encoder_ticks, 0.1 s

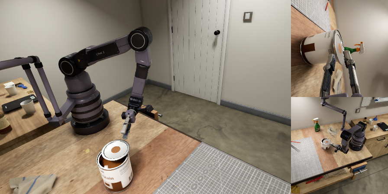R joints 15 70 128 83 -84 108, 242 -269 1001, -18 -97 -14, -2 -14 99, 18. Camera 373 -790 1418, -6 88 -46, 99 1 -11
2221,2843,3509,2991,1096,3278,18

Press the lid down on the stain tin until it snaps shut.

2243,2745,3564,2945,1204,3241,18
